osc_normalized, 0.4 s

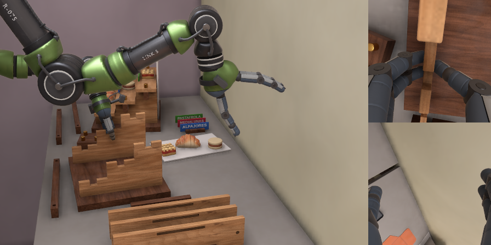R 692 -344 372, 74 -15 -65, 64 -13 76, 126, tips 0 -75 146, 12 74 147, -12 74 147. L 376 189 112, 24 9 -97, 11 -99 -6, 6, tips 0 11 144, 12 -12 146, -12 -12 146. Base. Camera 308 -1334 753, 19 91 -37, 98 -21 0

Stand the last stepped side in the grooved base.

[0.000, 0.000, 0.000, 0.000, 0.000, 0.000, -1.00, 0.000, 0.000, 0.000, 0.000, 0.000, 0.000, 0.000, 0.000, 0.000, -0.003, 0.000, -0.090, 0.001, -0.004, -0.001, 1.00, 0.000, 0.000, 0.000, 0.000, 0.000, 0.000, 0.000, 0.000, 0.000, 0.000, 0.000, 0.000]
